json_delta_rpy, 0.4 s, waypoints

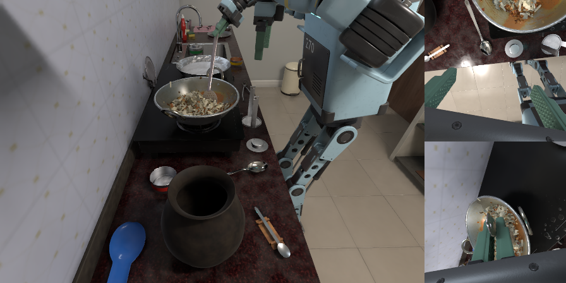R 482 -65 1205, 62 23 -75, -56 -53 -63, 5. L 360 257 1242, 0 1 -100, -35 -93 -1, 108. Base. Camera 520 945 1453, -1 -78 -62, -100 2 -1

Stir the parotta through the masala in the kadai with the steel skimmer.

{"right": {"position": {"x": 41.2, "y": 50.9, "z": 2.1}, "rotation": {"roll": 0.1, "pitch": -0.7, "yaw": -0.3}, "grip": 0.00}, "left": {"position": {"x": 0.4, "y": 0.3, "z": -0.2}, "rotation": {"roll": -0.1, "pitch": 0.0, "yaw": 0.0}}, "base": {"forward": -0.1, "left": -0.1, "turn_left": 0.0}}
